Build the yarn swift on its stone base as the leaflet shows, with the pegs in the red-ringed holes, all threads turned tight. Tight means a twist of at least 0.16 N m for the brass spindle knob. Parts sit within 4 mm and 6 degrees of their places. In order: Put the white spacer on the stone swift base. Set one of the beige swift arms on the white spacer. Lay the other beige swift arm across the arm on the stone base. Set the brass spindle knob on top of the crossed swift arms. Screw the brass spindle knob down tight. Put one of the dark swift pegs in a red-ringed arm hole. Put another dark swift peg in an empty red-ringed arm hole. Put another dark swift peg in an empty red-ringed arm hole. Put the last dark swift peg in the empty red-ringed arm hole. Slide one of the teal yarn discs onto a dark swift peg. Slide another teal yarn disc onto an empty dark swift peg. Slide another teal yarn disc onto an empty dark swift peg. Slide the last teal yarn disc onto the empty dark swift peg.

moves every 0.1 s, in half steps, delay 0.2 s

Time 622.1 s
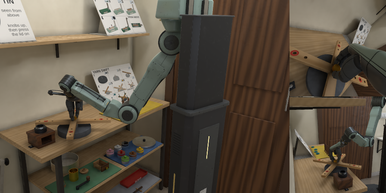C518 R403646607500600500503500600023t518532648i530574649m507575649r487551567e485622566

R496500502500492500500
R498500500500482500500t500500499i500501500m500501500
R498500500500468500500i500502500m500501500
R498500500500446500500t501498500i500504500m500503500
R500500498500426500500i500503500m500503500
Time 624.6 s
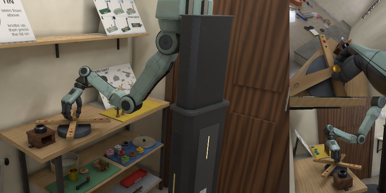C518 R403646606500600500435500424030t519528649i530577650m508577650r487549580e487618590

R498500496500582500500r500500497
R496498496500584502500t503521495i499493499m500493498r500500497
R496498496500582502500r500500497
R496498498500578502500r500501497
R494500498502576500500t505521495r500501497
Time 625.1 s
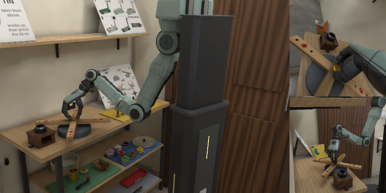C518 R403646606500600500401500484023t517531648i530574649m508574648r487549574e498626580

R494500498502576500500
R496500500502574500500r500501497
R496500500502574500500
R494500500502576500500
R494500500502578500500t505520495r500501498
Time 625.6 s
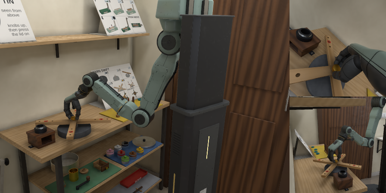C518 R403646607501600499415501553023t517532648i530574649m508574649r487550569e503629571

R496500500500580500500
R496500502500582500500
R496500502502578500500
R496500502502566500500t506519495i500495498m500494498
R496498502502548498500
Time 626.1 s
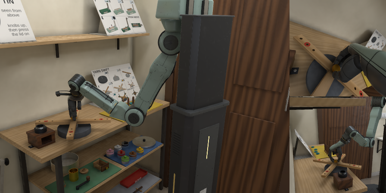C518 R403646607500600499475501597023t517531648i530574649m508574649r487551567e493626567

R494498502500524498500
R494498502500506500500i499494498m500493497
hold
Rt506520495
Rt503511498i499497499m500496499
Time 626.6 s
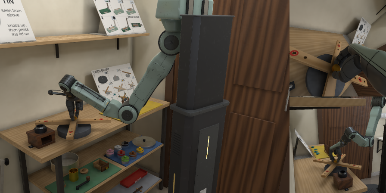C518 R403646607500600500504500600023t518532648i530574649m508575649r487551567e485622566

R494500502500498500500t500501500i500499500m500499500
R494500502500496500500t500499500i500501500m500501500
R496500500500494500500
R498500500500488500500t501500500i500502500m500501500
R498500500500478500500i500502500m500501500
R498500500500460500500t501497500i500504500m500504500
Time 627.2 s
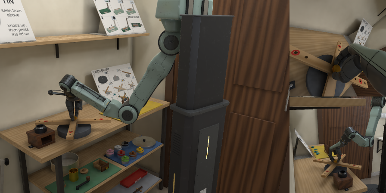C518 R403646607500600500500500600027t516529649i530575649m508576649r487551567e485622566

R500500498500436500500t501497499m500504499
R500500498500422502500m500503500
R500500498500422502500t501501500i500503501m500503501r500498505
R502500498500424502500t501503501i500503501r500498506
R502500498498424500500i500503501r500499508
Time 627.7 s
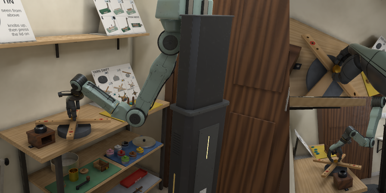C518 R402646607501600500448500586035t518526648i530579649m508580649r487551567e495627567

R500500498498426500500t501502500m500501500r500499507
R500500498498428502500
R502500498498428502500
R502500500500428502500
R500500500500426500500
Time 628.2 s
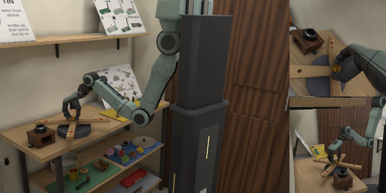C518 R402646606500600500405500530035t520528649i530582650m508583650r487549578e503629572

R500500500498422500500
R502500500498420500500t499502500
R502500502498418500500
R502500502498416498500t499502500i501498500m500499500r500500502
R502498500498428498500t500501500i501494500m500496500
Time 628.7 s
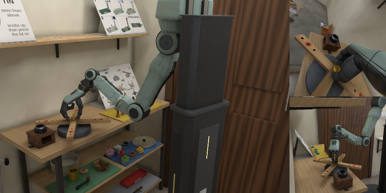C518 R403646605500600501409500458036t520528649i530582650m508583650r487549578e497625581

R502498500498446500500i500494500m500495500
R500500500498470498500i500495500m500495500
R500498500500494498500t500503500m500500499
R500498500500516500500t500509498i499497499m500499499r500500498
R498500500500536500500t501517496i499494498m500496498r500500496
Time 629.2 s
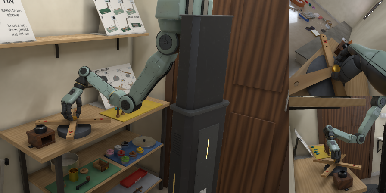C518 R403646605500600500440500420030t520528649i531576650m508577650r487549580e486617590

R498502500500560500500t501523493i499491496m500492497
R496500498500578500500t502522494r500500496
R496498496500584500500t503522494i498490497m499493498r500500497
R496498498500582502500r500500497
R494498498500580502500r500501497
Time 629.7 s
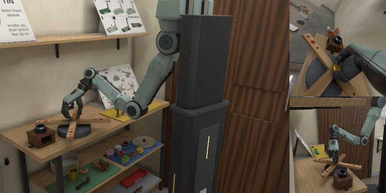C518 R403646606501600500409501460023t518532648i531573649m508575648r487549575e494623584

R496498498502578500500i499491497m500494498r500501497
R496500500502576500500
R496500500502574502500t505522494r500501497
R496498500502574502500
R496500500500574500500
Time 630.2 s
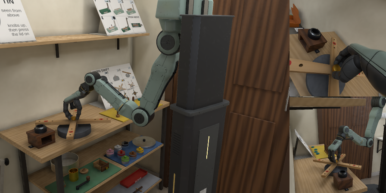C518 R403646606500600500406501533023t518531648i531572649m508574648r487550571e503629573

R496500502500576500500r500501498
R496498502502578500500
R496498502502582498500
R496500502500584498500
R496498502502574500500
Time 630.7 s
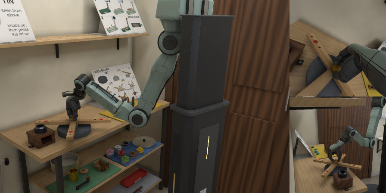C518 R403646607500600500452500588023t518531648i531573649m508574648r487551567e498628568

R498498502502560500500
R496498502500538500500
Rt506522494
hold
hold
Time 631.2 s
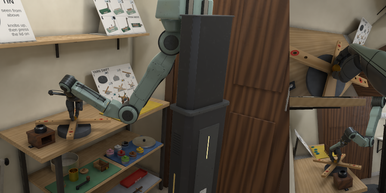C518 R403646607500600500503500600023t518531648i531572649m508575648r487551567e486622566

R496498502500498500500t504514497i499495498m500496498
R496498502500496500500t500502500i500499500m500499500
R496498500500496500500t499500500i500501500m500501500
R496498500500494500500t500499500
R498500500500482500500i500501500m500501500
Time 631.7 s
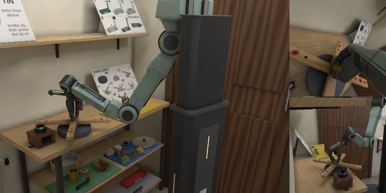C518 R403646607500600500502500600025t518530649i531573649m508575649r487551567e485622566

R498500500500466500500t501500500i500502500m500501500
R498500498500446500500t501497500i500504500m500504500
R500500498500428500500t500497499m500504500
R502500500500420502500
R500500498500422502500t500501500i500505500m500502500r500498505
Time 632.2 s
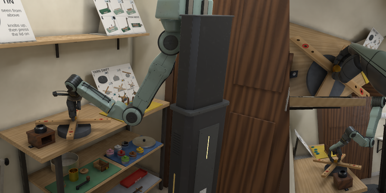C518 R402646607501600500475500597029t518528649i531576649m508578649r487551567e491625567

R500500496500424502500t501503501m500502501r500498506
R500500498498426502500i500504501r500500508
R502500498498428500500r500499507
R502500498500428500500
R502500500498428502500
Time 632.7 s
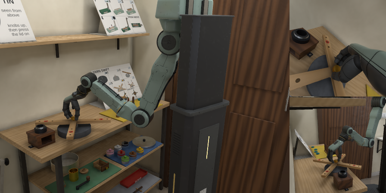C518 R402646606501600500413500549035t519528649i531582650m508582650r487550575e502629570

R502500500498426500500
R500500500498424500500t500502499
R500500500498422500500
R502500500498420500500
R502500500498416500500
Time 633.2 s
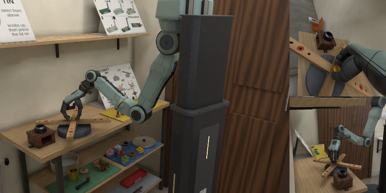C518 R403646606500600501402500479035t520528649i531583650m508582650r487549578e500627578

R502500500498422498500t499501500i500496500m501497500r500500502
R502498500498438498500t499500500i500494500m501495500
R500498500498460500500i500494500m500495500
Rt499502500i500499500m499500500
R502500500500508498500t500509499i499498499m500499499r500500498
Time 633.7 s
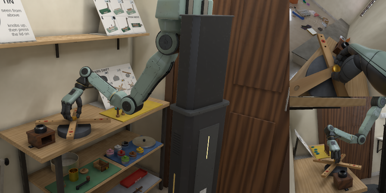C518 R403646605499600500437500422032t520527649i531578650m509578650r487549580e488619589

R500498500500528498500t501516497i499494498m500495498r500500496
R498500500500548500500t502522494i499491497m500491496
R496500498500570500500r500500496
R496500496500584500500t502522495i499491498m499493498r500500497
R496500498500584502500t502521494r500500497
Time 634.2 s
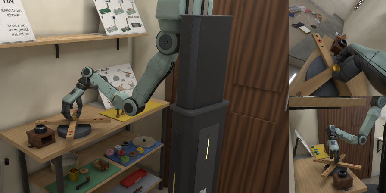C518 R403646606500600500420500440023t520532648i531574649m508575648r487549576e490620587

R496500498500582502500m500493498r500501497
R494500498502578500500r500501497
R494500500502576500500
R496500500502576502500t504521495i498493498r500501497
R496500500502574502500
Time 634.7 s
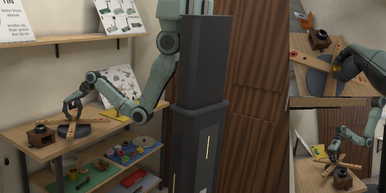C518 R403646606501600500401501513023t518531648i531572649m508574649r487550571e502628576

R496500500500574500500
R496500502500576500500t504520495i499494498m499494498r500501498
R496500502502578500500t504519495m499495498
R496500502502580498500t504518495m500495498
R496500502500582498500i499494498
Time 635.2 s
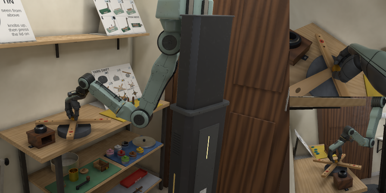C518 R403646607500600499434500575023t518531648i530573650m508574649r487551568e501628569

R498500502500578500500
R498500502502568500500
R498498502502548498500t505519495i499493498m500494498
R496498502500522498500t505520495
R496500502500506500500
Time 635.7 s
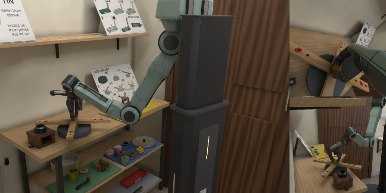C518 R403646607499600500494500600023t518531648i530573649m508575649r487551567e488623566

hold
hold
R496500502500498500500t502511498i499496499m500496499
R496500502500496500500t500501500i500499500m500499500
R496500502500496500500t500499500i500501500m500501500
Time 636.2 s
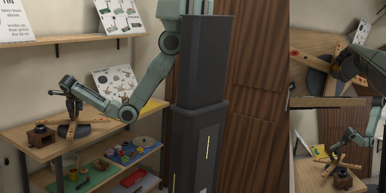C518 R403646607500600500504500600023t519532648i530573650m508575649r487551567e485622566

R496500500500494500500
R498500500500482500500t501500500i500502500m500501500
R498500500500466500500m500501500
R500500498500446500500t500497500i500504500m500504500
R500500498500428500500t500497499m500505500
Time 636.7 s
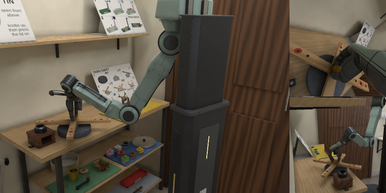C518 R402646607500600500491500600028t518529649i530575650m508576649r487551567e487623566

R500500498500422500500m500503500
R500500498500422502500t501500500i500505500m500502500r500498505
R500500498498424502500t501503500m500502500r500497507
R502500498498426502500r500498509
R502500498500426502500t500502500r500499507
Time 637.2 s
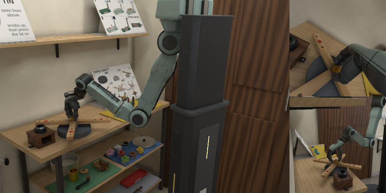C518 R402646607501600500430500571036t519526648i530581650m508581649r487550570e499628568

R500500498500426500500
R502500498498428500500t500502500
R502500500498428500500
R502500500498424500500
R502500500498422500500t499502500
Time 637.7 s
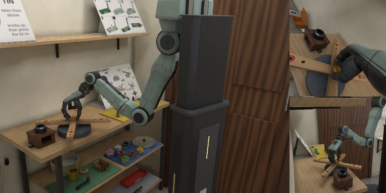C518 R403646606500600501400500509035t520528648i530583650m508583649r487548578e502628574

R502500500498420500500
R502500500498416500500
R500500500498422498500t499500500i501498500m500498500r500500502
R500500500498438498500i501496500m500496500
R500498500498460498500i500496500r500500501
